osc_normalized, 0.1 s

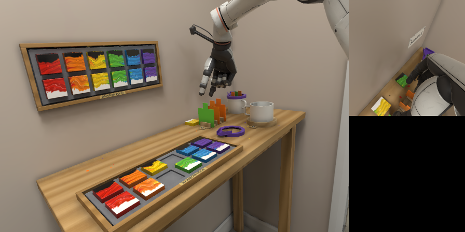R 767 -186 137, 17 36 -92, 51 -83 -23, 52, tips 21 16 176, 21 117 178, 9 61 105, -14 57 93, -31 56 85. Base. Camera 44 326 280, 87 -42 -26, -45 -89 -10

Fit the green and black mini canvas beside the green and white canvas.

[0.089, -0.084, -0.075, 0.008, 0.023, -0.092, 0.24, 0.000, 0.000, 0.000, 0.000, 0.000, 0.000, 0.000, 0.000, 0.000, 0.000, 0.000, 0.000, 0.000, 0.000, 0.000, 0.000, 0.000, 0.000]
